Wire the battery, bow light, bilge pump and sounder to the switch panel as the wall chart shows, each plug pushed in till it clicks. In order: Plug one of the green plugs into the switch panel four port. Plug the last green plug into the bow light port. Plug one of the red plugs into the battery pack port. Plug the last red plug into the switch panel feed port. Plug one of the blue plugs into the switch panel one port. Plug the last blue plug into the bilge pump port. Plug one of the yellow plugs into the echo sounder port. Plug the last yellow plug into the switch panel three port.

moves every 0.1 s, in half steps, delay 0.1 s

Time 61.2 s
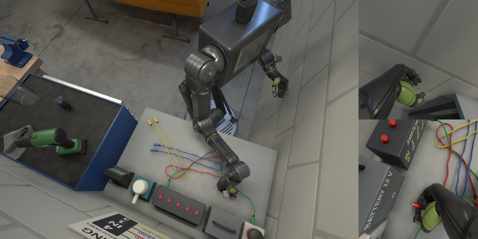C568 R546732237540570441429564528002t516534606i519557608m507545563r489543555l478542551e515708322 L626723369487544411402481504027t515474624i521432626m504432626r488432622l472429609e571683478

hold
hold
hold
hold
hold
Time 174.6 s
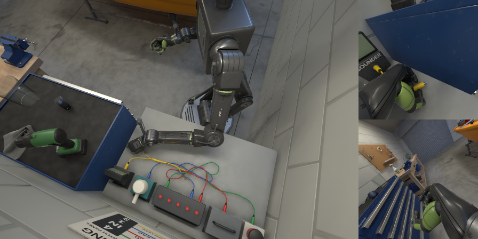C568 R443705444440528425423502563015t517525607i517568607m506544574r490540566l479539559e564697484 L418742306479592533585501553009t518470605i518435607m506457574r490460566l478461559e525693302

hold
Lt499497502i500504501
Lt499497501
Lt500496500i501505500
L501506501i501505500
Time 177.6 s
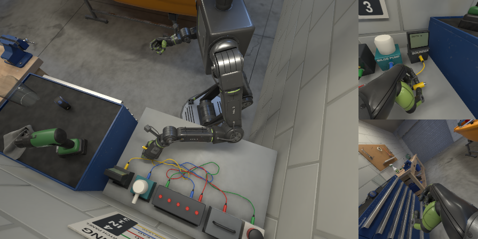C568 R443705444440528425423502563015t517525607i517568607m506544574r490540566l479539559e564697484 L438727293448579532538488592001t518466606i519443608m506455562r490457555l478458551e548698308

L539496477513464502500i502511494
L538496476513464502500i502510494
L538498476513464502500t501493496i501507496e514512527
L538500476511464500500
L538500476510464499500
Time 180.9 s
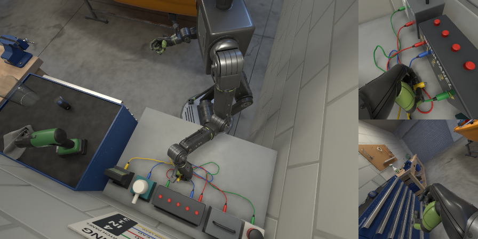C568 R443705444440528425423502563015t517525607i517568607m506544574r490540566l479539559e564697484 L481734256451585481414457529002t518465606i519443608m506455562r490457555l478458551e536707323

L490500474t501488494i502512493
L492498483t501489495
L495496491t501491496i501509495
L496494493
L497494494
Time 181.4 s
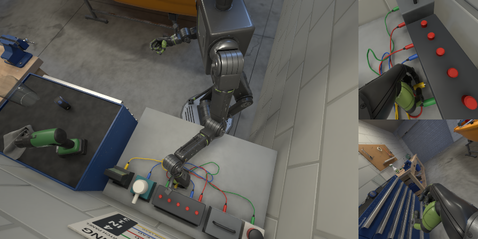C568 R443705444440529425423502563015t517525607i517568607m506544574r490540566l479539559e564697484 L478735249452587485413457526001t517466606i521443608m506455562r490457555l478458551e530704317

L496496496
L496498496t501490495i500510494
Lt502488494i501512493
Lt503486493i502514492
Lt503484492i503515491
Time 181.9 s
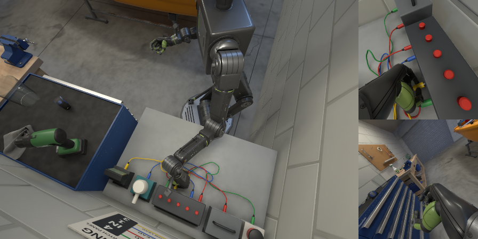C568 R443705444440528425423502563015t517525607i517568607m506544574r490540566l479539559e564697484 L478734248452586484414457526001t517465606i518443608m506455562r490457555l478458551e529704316

Lt503482490i503517489
Lt503481489i503518488
L496498493
L493498487
L492498483
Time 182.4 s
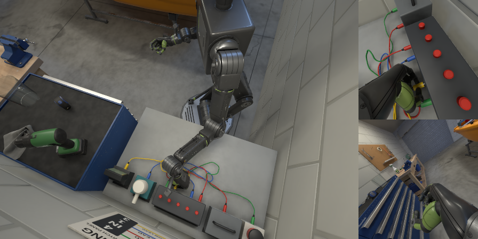C568 R443705444440528425423502563015t517525607i517568607m506544574r490540566l479539559e564697484 L478734247452587485413457526001t517465606i519443608m506455562r490457555l478458551e529703316

L492498483
L492498483
L491498484
hold
L493498490
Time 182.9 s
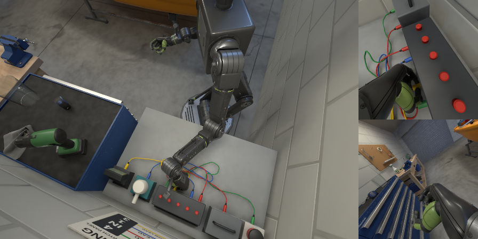C568 R443705444440528425423502563015t517525607i517568607m506544574r490540566l479539559e564697484 L477734246452587485413457526001t515465605i519443608m506455562r490457555l478458551e528703314

L496500496
L499500501
L501500507t506481489e511502500
L502500511
Lt504482490i503517490
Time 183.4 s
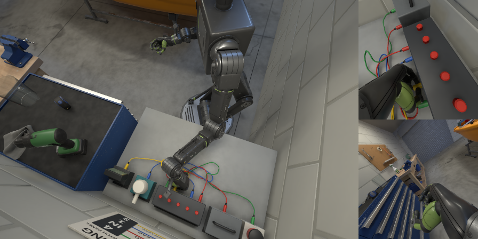C568 R443705444440529425423502563015t517525607i517568607m506544574r490540566l479539559e564697484 L477734246452586484414457526001t517465606i519443608m506455562r490457555l478458551e529703315

Lt503485492i503514492
Lt503483490i503515490
Lt503481489i504517489
Lt503480488
Lt501488494i502511494
Lt500498499i500502499
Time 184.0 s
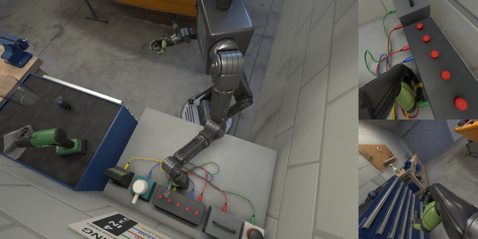C568 R443705443440529425423502563015t517525607i517568607m506544574r490540566l479539559e564697484 L477734247452586484414457526001t519466606i518443608m506455562r490457555l478458551e530703315

Lt500502500i500499500
Lt500504500i500496500
L503502506t500507500i499491499m500501502r500501501l500501501
Lt498510500i498488499m500501506r500501502
Lt499506501i499493500r500501505l500501504
Lt499501500m500500506r500501504
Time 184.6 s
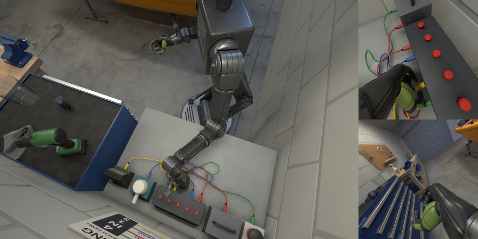C568 R443705444440529425423502563015t517525607i517568607m506544574r490540566l479539559e564697484 L478735247452587485414457526016t518475606i517432607m506456566r490458557l478459552e530703315

L503490503i500501500m500500506r500502506l501501506
L513470505500502500500m500500505r500501505
L524452514500508500500t500499500m500500503r500501505l501501504
L533440530501520501500r500500502
L545438546501530501500m500500501r500500501
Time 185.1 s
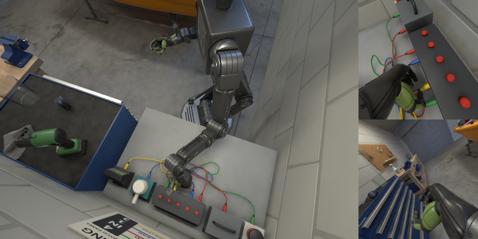C568 R443705444440529425423502563015t517525607i517568607m506544574r490540566l479539559e564697484 L482728249451586487415457530016t517475606i517432608m506456574r490460565l479461559e532703315

L557446559501534504500
L568458568502534509500e583508537
L575466572504534510500
L575470572504534510500e591500552
L574472571502534511500e613482548
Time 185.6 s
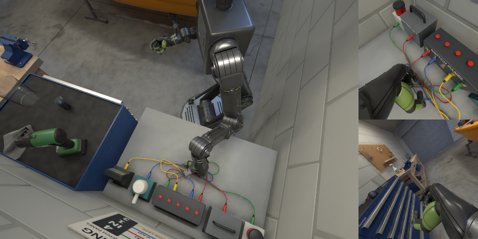C568 R443705444440528425423502563015t517525607i517568607m506544574r490540566l479539559e564697484 L499715267444583504432451554015t517474606i517432608m506456574r490460566l479461559e552705323

L577474568502534511500e634458548
L577476562504536510500e637440551
L577476560504536510500e631424562
L576476558504534510500e612422577
L573474561504532510500e579438588
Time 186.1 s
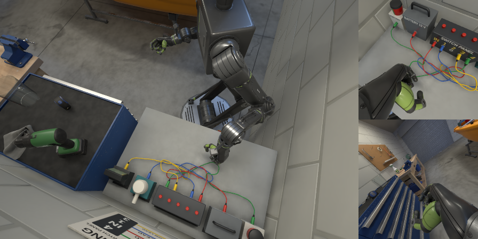C568 R443705444440528425423502563015t517525607i517568607m506544574r490540566l479539559e564697484 L521708285441576525458444572015t517474606i517432608m506456574r490460566l479461559e586693337

L564472566502528509500
L550474566502524509500
L535480552503518506500
L520486533503512503500
L506494516501506501500
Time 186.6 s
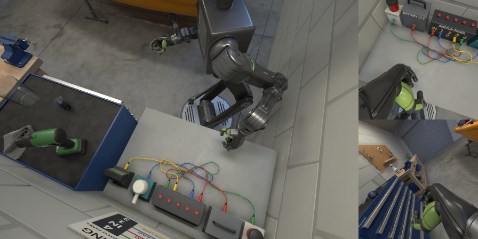C568 R443705444440528425423502563015t517525607i517568607m506544574r490540566l479539559e563697484 L536702302442571539479441578015t517474606i517432608m506456574r490460566l479461559e600680360

hold
L499500499
hold
hold
hold
L497500497
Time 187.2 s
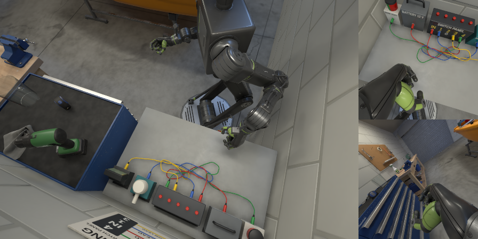C568 R443705444440528425423502563015t517525607i517568607m506544574r490540566l479539559e563697484 L536701303442571541481440578015t517474606i517432608m506456574r490460566l479461559e600679362

hold
hold
hold
hold
hold
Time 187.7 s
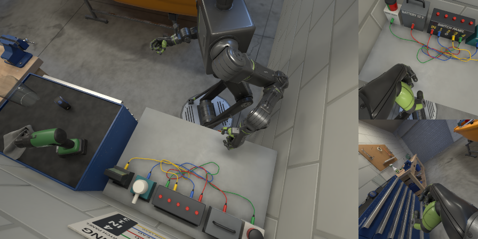C568 R443705444440528425423502563015t517525607i517568607m506544574r490540566l479539559e563697484 L536702302442571541481440578015t517474606i517432608m506456574r490460566l479461559e600679362

hold
hold
hold
hold
hold
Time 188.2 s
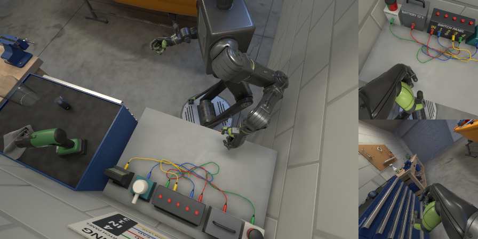C568 R443705444440528425423502563015t517525607i517568607m506544574r490540566l479539559e563697484 L536702302442571541481440578015t517474606i517432608m506456574r490460566l479461559e600680362

done
